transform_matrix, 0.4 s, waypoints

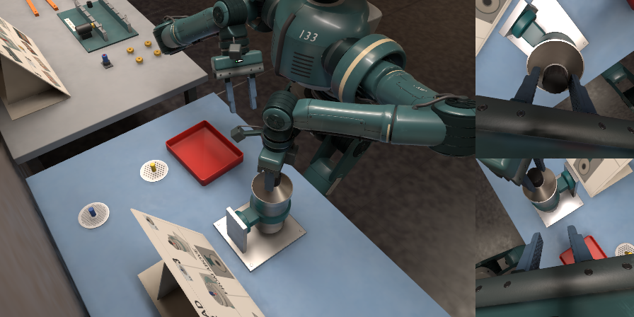R 339 104 303, 14 49 -86, 96 -28 0, 40. L 356 261 209, 0 0 -100, -80 -59 0, 45. Base. Camera 723 687 928, -35 -55 -76, -85 53 0
right matrix: 0.238 0.961 0.144 0.339 0.826 -0.278 0.490 0.104 0.511 0.002 -0.860 0.303; gripper: 0.040
left matrix: 0.593 -0.805 0.005 0.356 -0.805 -0.593 0.000 0.261 0.003 -0.004 -1.000 0.209; gripper: 0.045
base: 0.000 0.000 0.000

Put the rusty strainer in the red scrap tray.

right matrix: 0.238 0.961 0.144 0.339 0.826 -0.278 0.490 0.104 0.511 0.002 -0.860 0.304
left matrix: 0.580 -0.815 0.005 0.356 -0.815 -0.580 -0.001 0.261 0.004 -0.004 -1.000 0.210; gripper: 0.005
